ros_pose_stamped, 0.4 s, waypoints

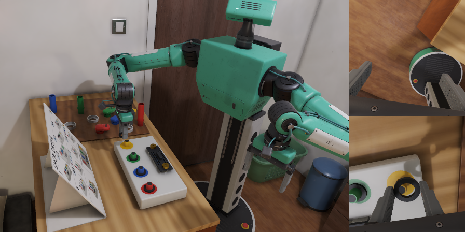R 502 -235 116, -1 -1 -100, -35 -94 1, 41. L 454 398 280, 0 0 -100, 0 -100 0, 110. Base. Camera 1152 627 833, -65 -58 -49, -70 70 11
right_pose: {position: {x: 0.5024, y: -0.2354, z: 0.1159}, orientation: {x: 0.984, y: -0.178, z: -0.002, w: 0.006}}
right_gripper: {position: 0.0409}
left_pose: {position: {x: 0.4535, y: 0.3980, z: 0.2803}, orientation: {x: -1.000, y: 0.000, z: 0.002, w: 0.002}}
left_gripper: {position: 0.1100}
base: {forward: 0.0000, left: 0.0000, turn_left: 0.000}

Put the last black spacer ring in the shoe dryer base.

right_pose: {position: {x: 0.4950, y: -0.2153, z: 0.1075}, orientation: {x: 0.986, y: -0.169, z: -0.006, w: 0.007}}
right_gripper: {position: 0.0358}
left_pose: {position: {x: 0.4536, y: 0.3981, z: 0.2803}, orientation: {x: -1.000, y: 0.000, z: 0.002, w: 0.002}}
base: {forward: 0.0000, left: 0.0001, turn_left: 0.000}
